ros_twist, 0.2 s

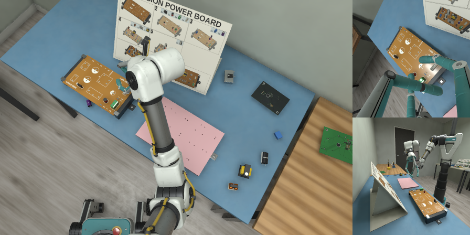R 610 -124 186, 36 55 -76, -36 -67 -65, 56, tips 0 54 154, 21 12 200, -21 12 199. Base. Camera 160 -290 983, 34 -3 -94, -1 -100 3

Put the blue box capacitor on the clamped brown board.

twist: {linear: {x: -0.001, y: 0.001, z: -0.088}, angular: {x: 0.00, y: 0.00, z: 0.00}}
gripper: {position: 0.055}
thumb: {thumb_x: 0.000, thumb_y: 0.000, thumb_z: 0.000}
index: {index_x: 0.000, index_y: 0.000, index_z: 0.000}
middle: {middle_x: 0.000, middle_y: 0.000, middle_z: 0.000}
cmd_vel: {linear: {x: 0.000, y: 0.000}, angular: {z: 0.00}}
